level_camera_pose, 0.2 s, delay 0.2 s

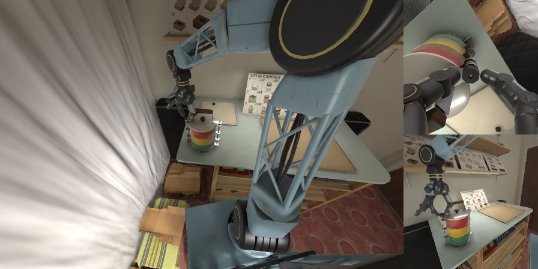R -84 474 566, 0 100 0, -70 0 71, 28, tips 0 -27 176, 30 120 161, 0 24 178, -30 121 161. Base. Camera 697, 0 74 67, 100 0 0
R479618392500600500430500571028t500500500i500500500m500500500r500500500 B500500500

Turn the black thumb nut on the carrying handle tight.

R479618391500600500432500574020t500505500i500505496m500495500r500504496
